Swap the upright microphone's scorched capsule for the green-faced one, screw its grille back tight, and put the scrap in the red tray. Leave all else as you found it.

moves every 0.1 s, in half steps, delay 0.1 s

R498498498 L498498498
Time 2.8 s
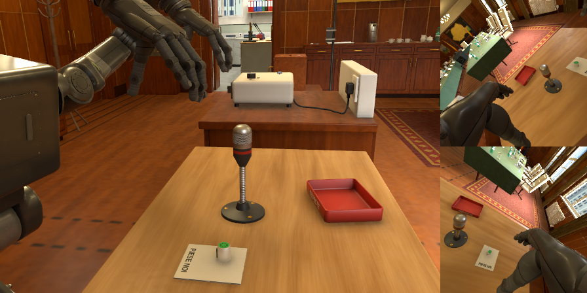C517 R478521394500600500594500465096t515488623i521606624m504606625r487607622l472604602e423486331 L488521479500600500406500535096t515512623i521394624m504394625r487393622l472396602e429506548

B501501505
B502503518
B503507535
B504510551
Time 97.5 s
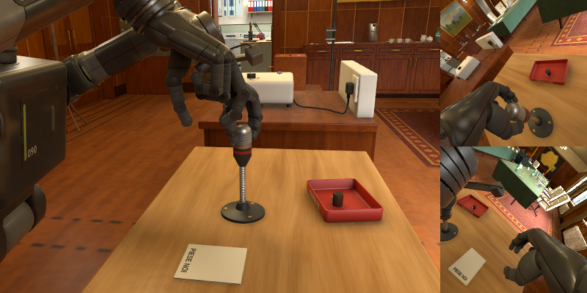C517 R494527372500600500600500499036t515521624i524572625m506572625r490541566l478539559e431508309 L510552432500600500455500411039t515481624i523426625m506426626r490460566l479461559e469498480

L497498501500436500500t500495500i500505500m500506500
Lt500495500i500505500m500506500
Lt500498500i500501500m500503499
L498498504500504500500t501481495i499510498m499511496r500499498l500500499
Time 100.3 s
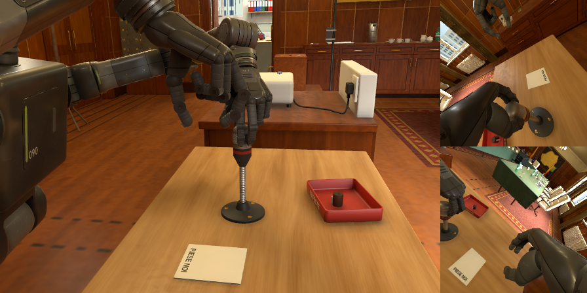C517 R494527372500600500600500499036t515521624i524572625m506572625r490541566l478539559e431508309 L510552432500600500484500599029t518476624i524431625m505432625r490457556l478458551e469518522

L498496504500544500500
L497496501500538500500
hold
L495496502t494468487i497518494m501514494
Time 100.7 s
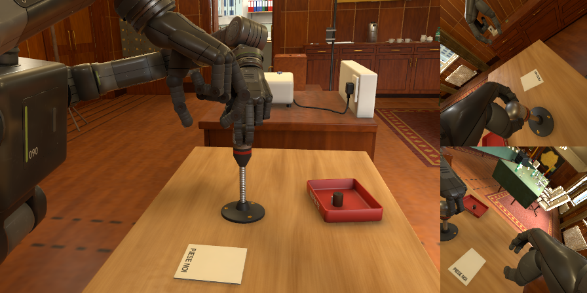C517 R494527372500600500600500499036t515521624i524572625m506572625r490541566l478539559e431508309 L510552432500600500504500600029t518476624i524430625m505433625r490457556l478458551e471520518

hold
Lt494467487i498519494
L495496502499514502500t494464485i498521493m501516493
L495496502499536502500t494463485m501517493e510506472
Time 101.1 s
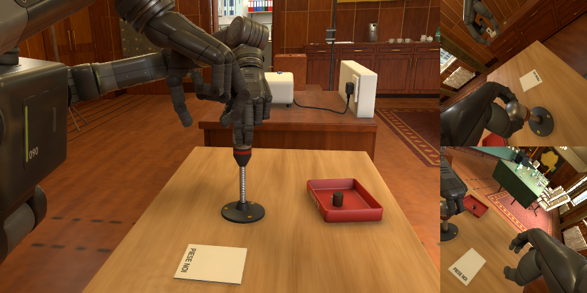C517 R494527372500600500600500499036t515521624i524572625m506572625r490541566l478539559e431508309 L510552432500600500504500600029t518475624i523430625m505433625r490457556l478458551e471521518

L495496502500542500500
R496498503 L493496501500530500500t498465486m501516493
L489496503t505470488m500513494
Lt512482495i499515496m500509496
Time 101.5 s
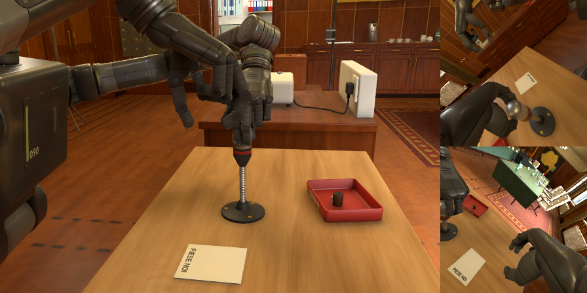C517 R494528372500600501600500499036t515521624i524572625m506572625r490541566l478539559e431508309 L511552431500600499525501597012t500462619i523432625m507437624r490457556l478458551e473522513

Lt516491498i499510497m499505497
Lt512495500i499507498m500503498
L486496509502500501500t504498500i499503499m500501499
Lt499500500i500501500m501500500
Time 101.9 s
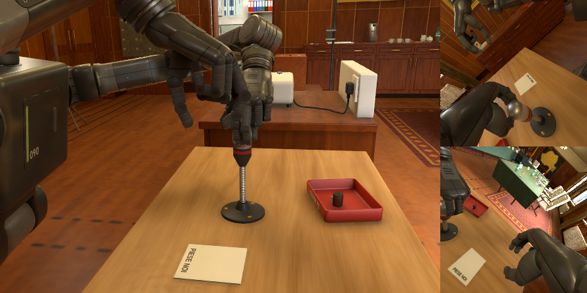C517 R494527372500600500600500499036t515521624i524572625m506572625r490541566l478539559e431508309 L511552431500600499525501597014t500463619i523431625m506437624r490457556l478458551e473522513

Li500500499m500499500
Lt502501500i500499500m500499500
Lt503502500i500499500m500500499
L495496506t507508501i500495500m501496499r500501501l500501501
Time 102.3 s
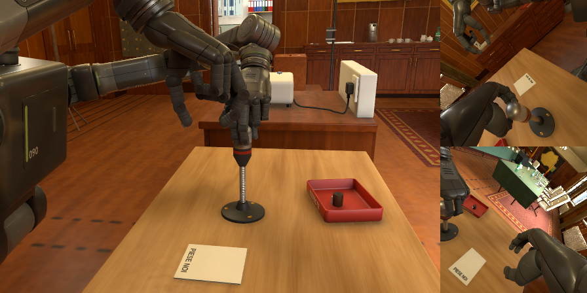C517 R494527372500600500600500499036t515521624i524572625m506572625r490541566l478539559e431508310 L510552432500600500525500597019t495465619i523429625m506432625r490457556l478458551e473522514

L495480504t514519504i500488500m501489499r500502504l501503503
L495458504500498500500t517526505i500484501m501482500l500502505
L496430503500490500500t518523503i500490501m500486501r500501507
L496412507500480500500t507509501i500497500m500494501l500500502e487446502
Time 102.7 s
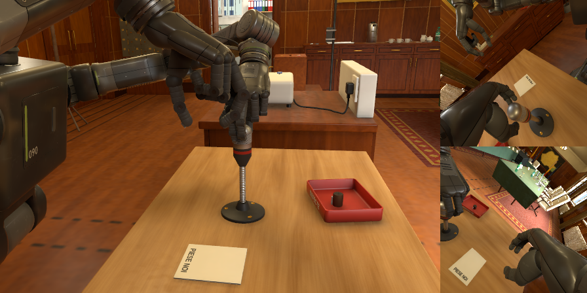C517 R494527373500600500600500499036t515521624i524572625m506572625r490541566l478539559e431508309 L509547432500600500525500597057t511488624i523415626m507417625r490459560l478461555e472518513

L485414533500470500500t501500500i500502499m499501500r500500504l501500502e477450535
L469426563500464500500t498496500r500500502e462460573
L459440587500460500500i500501500m500501500l500500502e454476593
L454446596500462500500l500500502e444476595
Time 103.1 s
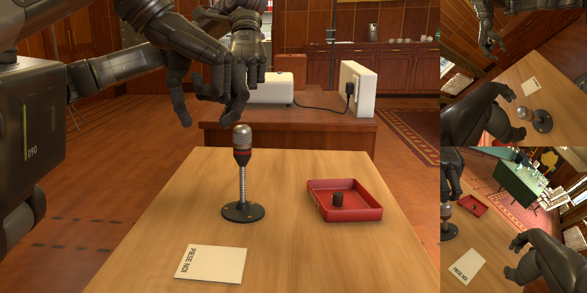C517 R494527372500600501600500499036t515521624i524572625m506572625r490541566l478539559e431508309 L506531440500600500504500600061t515491624i523415625m506416625r490460565l479461557e466509525

L454454593500464500500e440482588
L455454587500466500500l500500501e439482578
L464466569502474501500
L477476549501482503500
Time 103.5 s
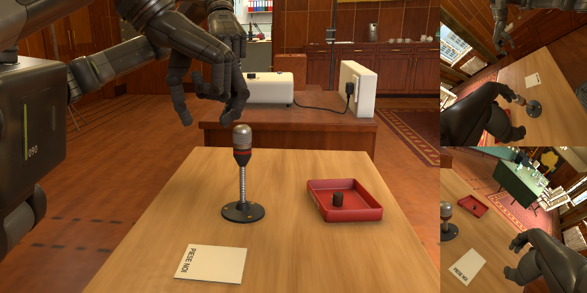C517 R494527373500600500600500499036t515521624i524572625m506572625r490541566l478539559e431508309 L497522458501600500479500598060t515491624i523415625m507415625r490460566l478461559e454506541

L488488523
L495494509500498500500
L497496501
hold
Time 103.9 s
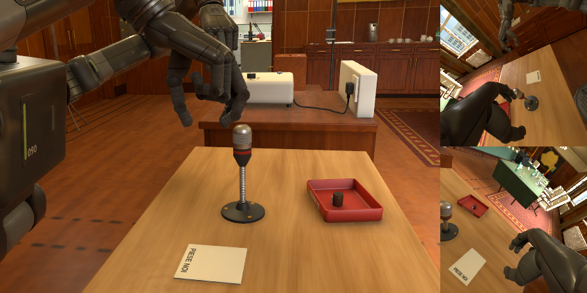C517 R494527372500600500600500499036t515521624i524572625m506572625r490541566l478539559e431508309 L495520463500600500474500596060t515491624i523415625m507415625r490460566l478461559e452506543

hold
hold
hold
hold
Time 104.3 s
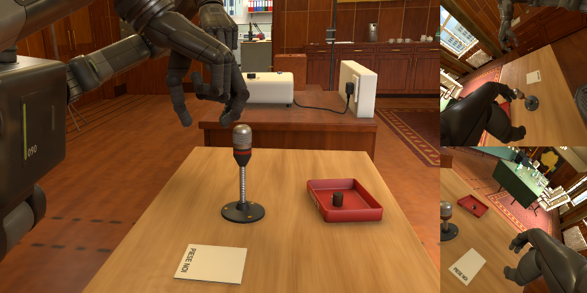C517 R494527372500600500600500499036t515521624i524572625m506572625r490541566l478539559e431508309 L495519463500600500474500596060t515491624i523415625m507415625r490460566l478461559e452506543

hold
hold
hold
hold
